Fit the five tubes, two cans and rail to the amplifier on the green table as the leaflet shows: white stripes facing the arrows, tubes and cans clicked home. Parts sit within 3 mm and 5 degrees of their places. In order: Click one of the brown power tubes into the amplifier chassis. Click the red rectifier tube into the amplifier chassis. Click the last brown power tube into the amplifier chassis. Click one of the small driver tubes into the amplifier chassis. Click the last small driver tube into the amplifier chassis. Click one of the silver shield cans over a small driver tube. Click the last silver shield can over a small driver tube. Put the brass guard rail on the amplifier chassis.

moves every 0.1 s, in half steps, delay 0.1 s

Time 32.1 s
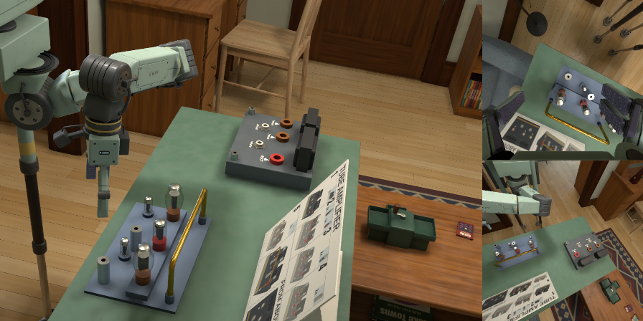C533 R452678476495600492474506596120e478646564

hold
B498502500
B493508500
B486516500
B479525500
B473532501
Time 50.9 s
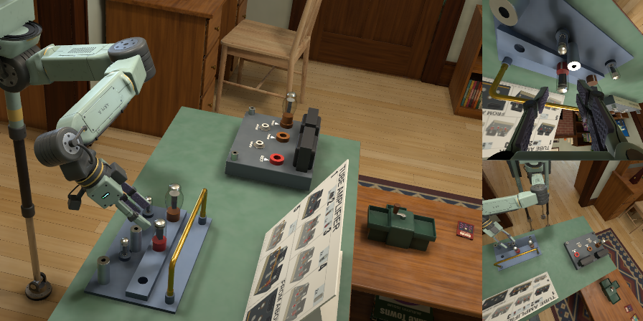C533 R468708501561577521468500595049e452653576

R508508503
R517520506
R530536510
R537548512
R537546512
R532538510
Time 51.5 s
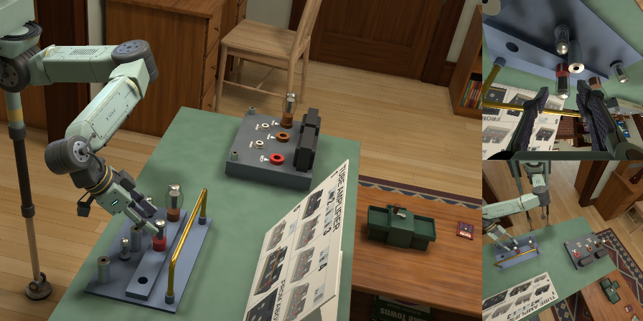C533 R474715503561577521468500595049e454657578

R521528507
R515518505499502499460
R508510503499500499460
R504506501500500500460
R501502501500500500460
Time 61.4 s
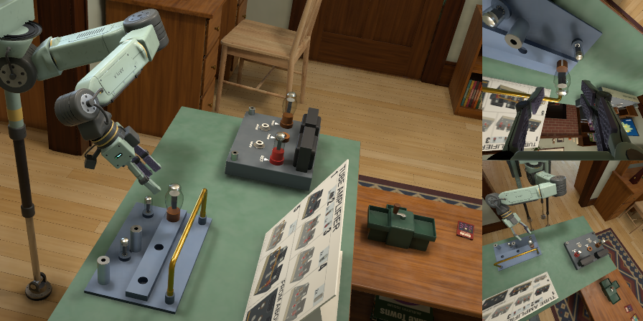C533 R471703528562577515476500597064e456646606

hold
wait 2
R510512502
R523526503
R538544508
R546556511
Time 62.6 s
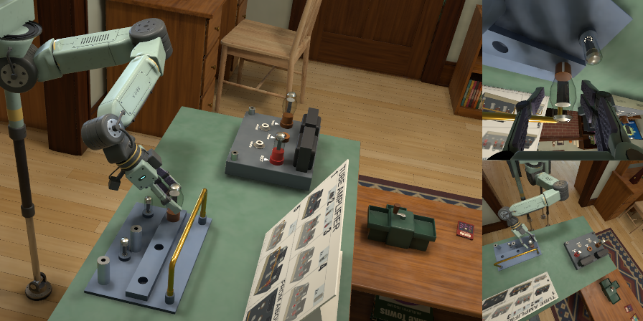C533 R484719531562577515476501597064e459655610

R504506501500500500460
R503502500500500500460
R501500499500500500460
R500500500500500500490
R500500500500500500490
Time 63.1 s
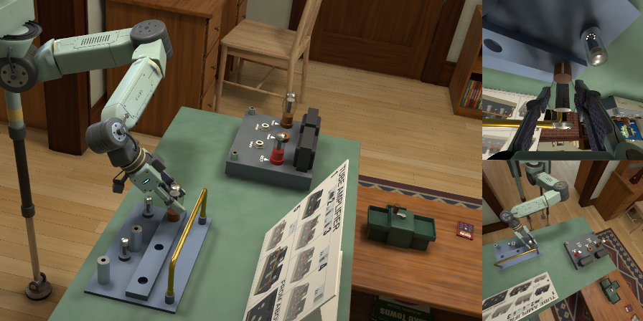C533 R485720532562577515476500597042e459655610

R500500500500500500490
hold
hold
R500494500
R500490500
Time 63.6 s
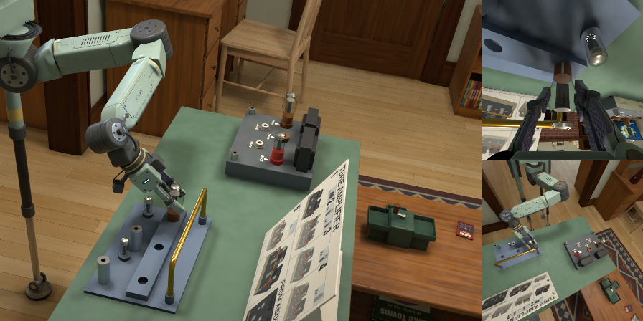C533 R485720532562577515476500597041e459655610

R500484500
R500480500
R500472500e498494507
R501464504
R510456521500502500500
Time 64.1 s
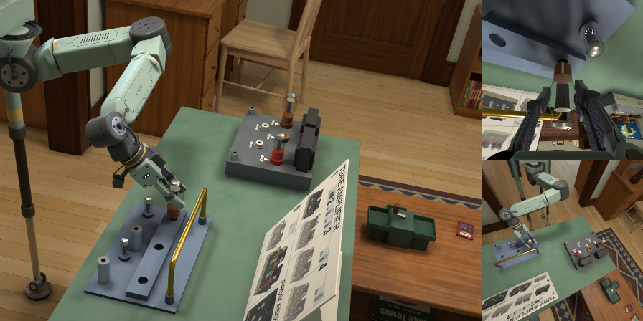C533 R485716532562577515476500597041e458653611

R522452543500506500500
R534454570499508501500
R545460590500510500500
R551466596500510500500e471496614
R553470599500512500500e475530613
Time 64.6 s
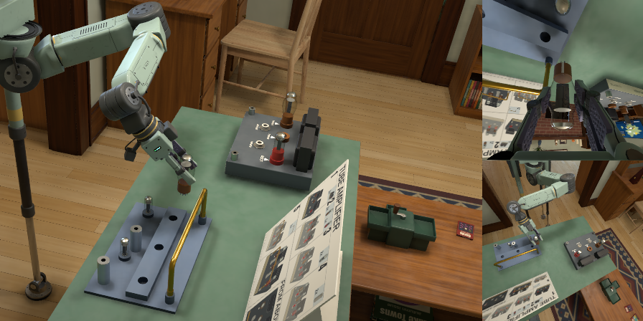C533 R493704547563577511482501598041e453648633

R555474597500512500500e473540607
R556478596500510500500e463524597
R559480596501510499500e456514590
R562482596501510499500e455516583
R566486595500512500500
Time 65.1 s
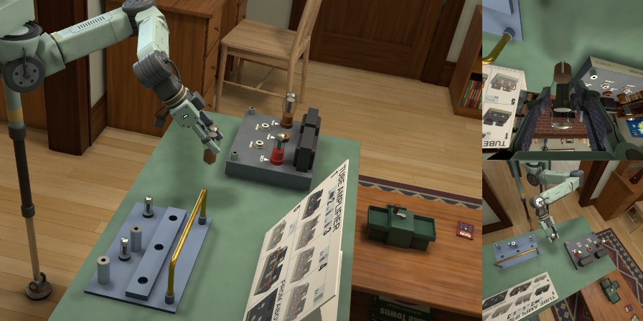C533 R507698572563577504492500600041e443655658

R568488590500512500500
R571490588500512500500
R573492585501512499500
R576496585501512499500
R576500582500510497500e481514524
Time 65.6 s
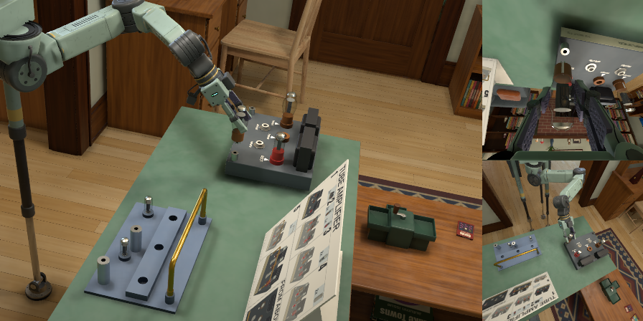C533 R525695595563578498503500600041e435660670

R579502579499510499500
R583504581499512499500
R584508575501512499500
R581512572501510499500
R570518561500508497500
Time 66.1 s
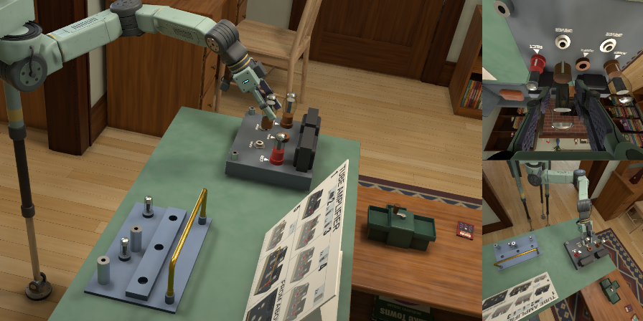C533 R546696615563577491514500599041e436665672

R557524551500508497500
R535526527
R515522510
R503514500
hold
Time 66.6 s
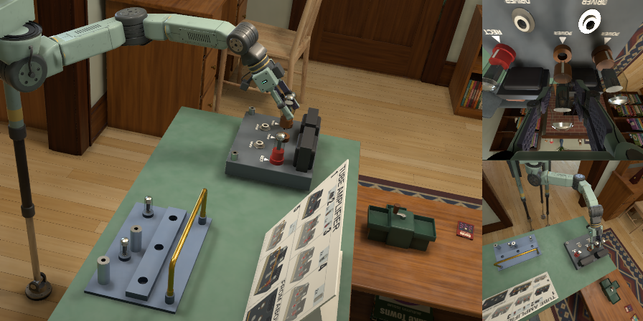C533 R556702624563577488518500598041e438670670

hold
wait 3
R500508497
R500518497499502501500
R499526499
R500528500
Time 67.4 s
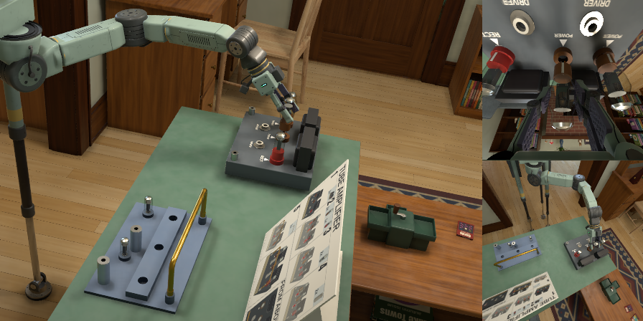C533 R557705623563577488519501598041e438671671

R500530500
R500530500
R500528500
R499528499
R500530500
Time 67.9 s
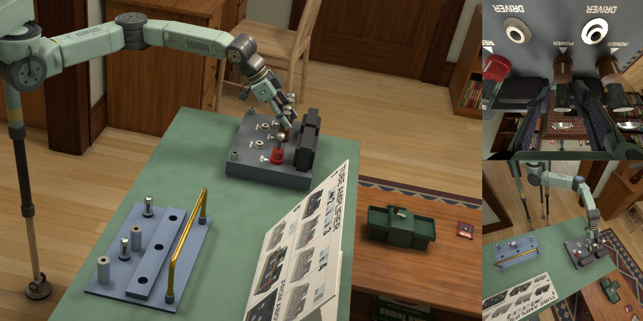C533 R556709624564576487519500598041e437674671

R501528499
R501518499
R500506497
R500500497
R499494499
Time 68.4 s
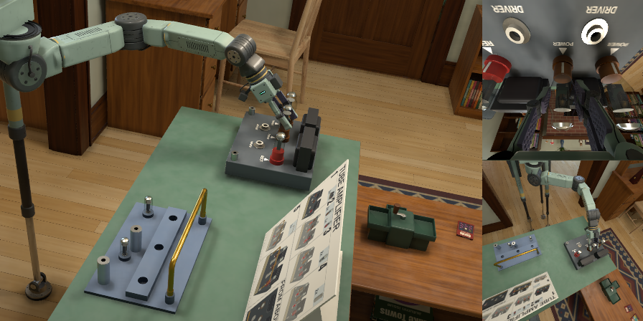C533 R556709624564576487519500598041e437674671

R499492499
hold
hold
R501496499500500500522
R500498500
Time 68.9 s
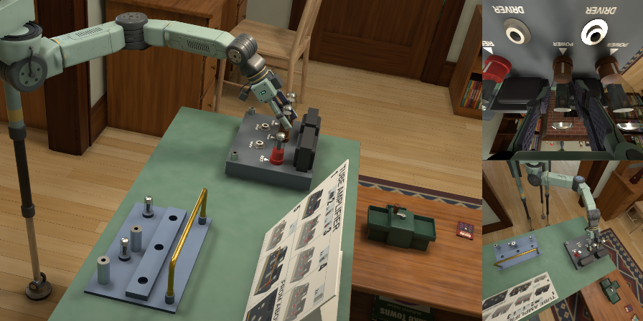C533 R557709624563577488519500598043e437673671

R500502500
hold
hold
hold
hold
hold
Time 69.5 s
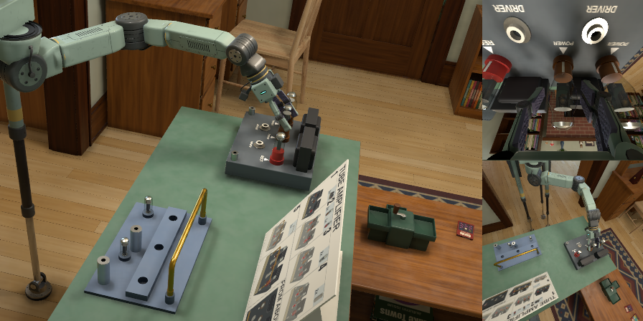C533 R557709624563577488519501598064e438673671

R489488503
R474470505
R450446503500498500500
R432434496499494501472e463470530
R417434480497490503500e458462529
R409444463496486507500
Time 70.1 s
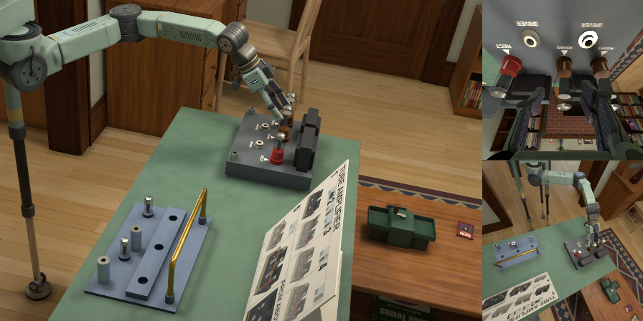C533 R546698624563577489516501599060e430666677

R406464443496482510500
R412480429497478511500
R417498416496474513500
R424508410494472511500
R427514407494472511500
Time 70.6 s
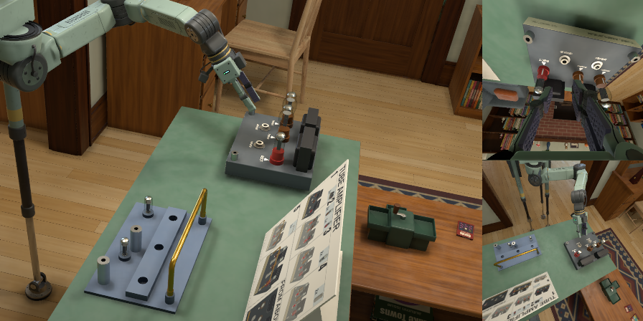C533 R523692607559581497497505600036e428655675

R430516407494472511500
R430518404496472513500e546476441
R432518404496472513500e552482433
R434516403496472510500e564508428
R435514401496472510500e564512419
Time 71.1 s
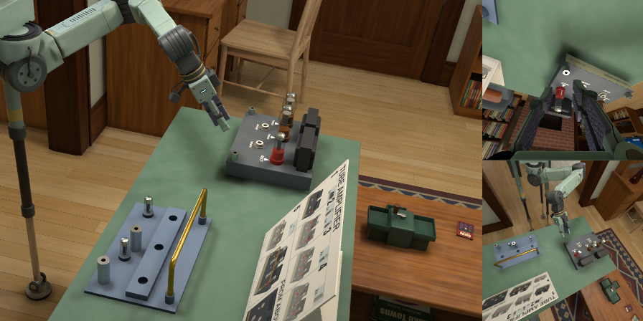C533 R505696583550586508471508595036e441650660

R437516400497472508500e557500409
R439516403497472508500e547488402
R440516400497472508500e543490398
R441516399497470508500e539494390
R444516399498470507500e528484385
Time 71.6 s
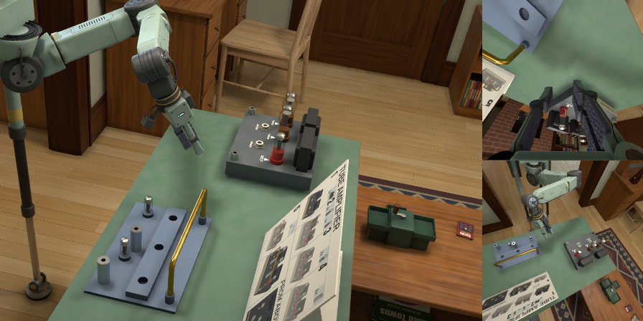C533 R491699560542589516450508586036e451649640

R445514397497472506500e519484382
R448514397499472504500
R447516396499472504500
R448516394500470506500
R451514394500472506500
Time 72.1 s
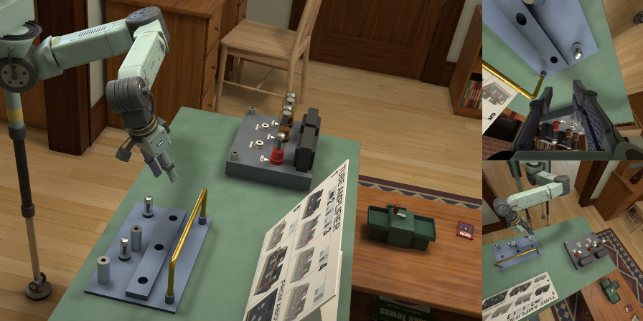C533 R475704531531591526427506568036e456648603

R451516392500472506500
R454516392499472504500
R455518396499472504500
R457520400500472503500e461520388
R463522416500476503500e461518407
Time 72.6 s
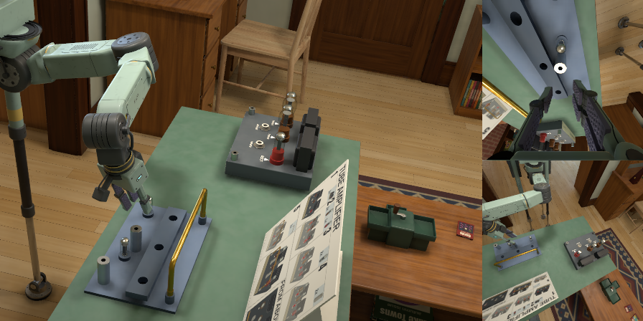C533 R463708504519593533412501547036e450653571

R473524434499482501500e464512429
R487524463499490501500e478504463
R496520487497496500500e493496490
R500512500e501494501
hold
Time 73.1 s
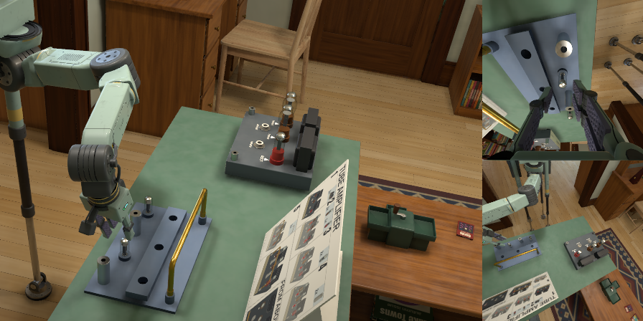C533 R458713492514593535407500536036e445655561

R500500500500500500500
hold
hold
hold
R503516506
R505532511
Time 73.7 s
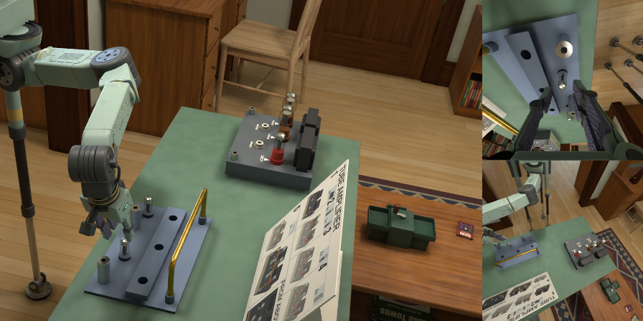C533 R458713493514593535407500536036e445654561

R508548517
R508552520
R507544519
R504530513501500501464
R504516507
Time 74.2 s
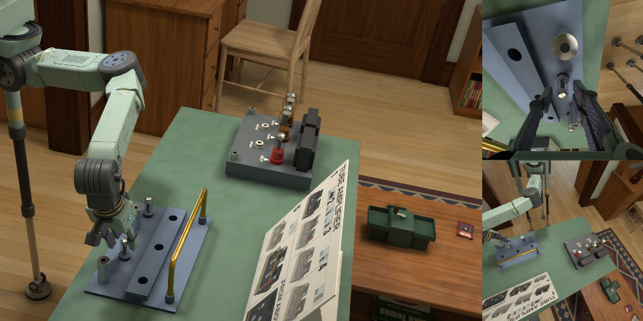C533 R460725497514593535407500536036e449659565

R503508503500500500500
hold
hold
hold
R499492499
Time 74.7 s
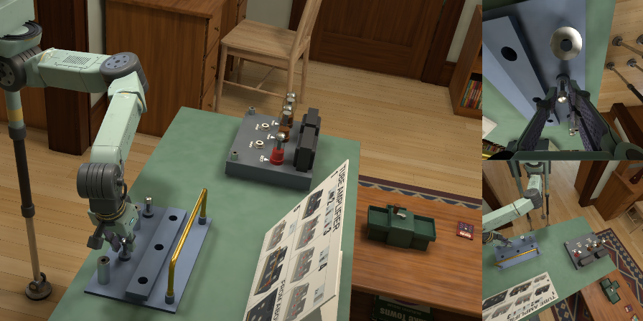C533 R460726498513593535407500536019e449659566

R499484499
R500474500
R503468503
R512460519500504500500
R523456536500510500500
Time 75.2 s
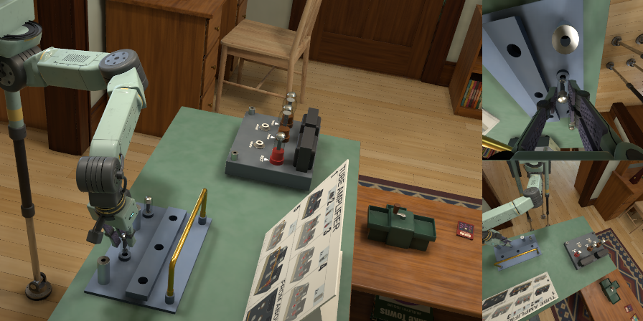C533 R461721498514593535407500536019e449656567

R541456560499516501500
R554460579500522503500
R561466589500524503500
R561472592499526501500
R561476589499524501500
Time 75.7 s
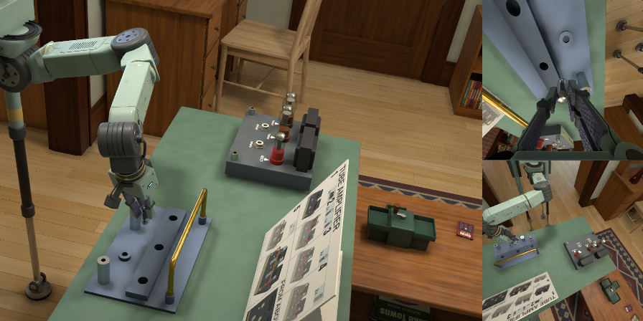C533 R471711513518593532413500550019e453649584

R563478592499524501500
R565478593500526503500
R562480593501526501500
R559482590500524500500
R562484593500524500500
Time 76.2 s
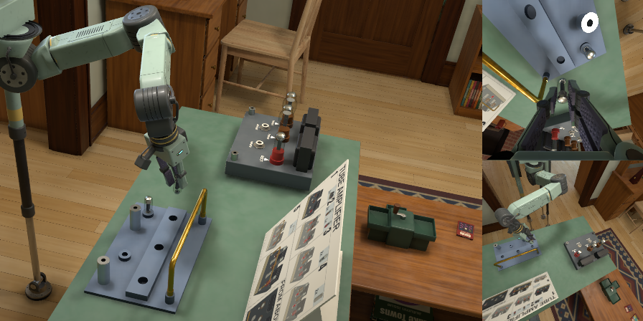C533 R488705539524594525429499570019e455644614

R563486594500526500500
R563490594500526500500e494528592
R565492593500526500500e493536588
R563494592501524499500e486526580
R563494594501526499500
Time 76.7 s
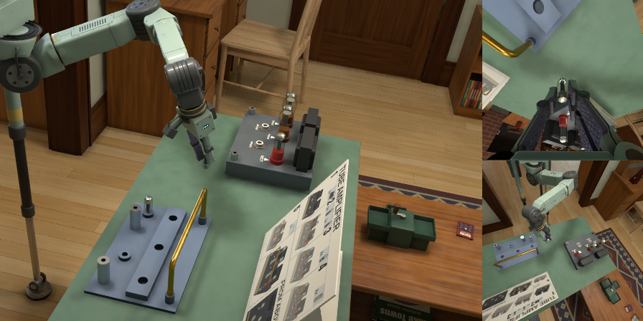C533 R505702563528594519446500584019e452649637

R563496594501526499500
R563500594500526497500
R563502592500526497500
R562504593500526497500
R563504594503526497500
